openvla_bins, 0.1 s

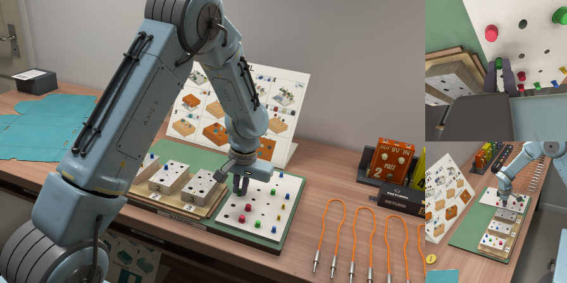R 65 120 910, -7 87 48, 91 25 -32, 10. Base. Camera 1441, 6 -88 -47

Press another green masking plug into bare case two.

124 117 125 128 128 128 2 128 128 128
